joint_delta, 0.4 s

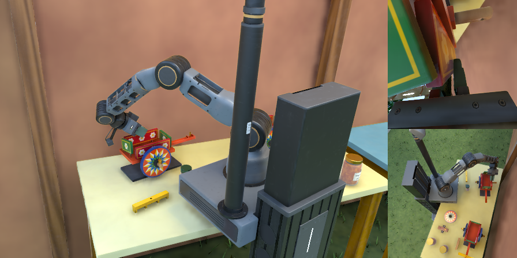R joints -32 55 76 -41 85 -41, 525 146 905, -2 -78 -62, 100 0 -3, 9. Torso joints 507. Base. Camera -679 788 1585, 72 -54 -44, -59 -81 4

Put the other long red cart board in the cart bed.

R499519488498499504493 B500500500
